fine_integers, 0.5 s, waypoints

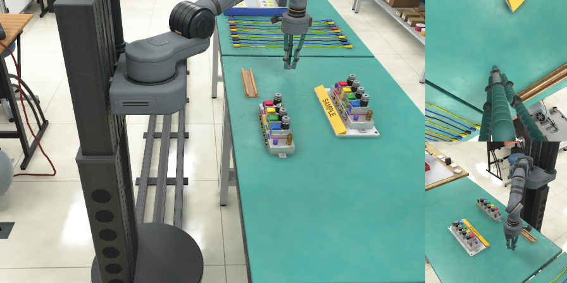R 559 425 50, 1 0 -100, 0 -100 0, 21. Base. Camera 165 -1079 759, 5 81 -58, 100 -5 3
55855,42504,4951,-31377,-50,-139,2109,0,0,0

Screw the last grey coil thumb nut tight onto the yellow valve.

52850,32549,8508,-29138,-11817,-13,1659,0,9,0
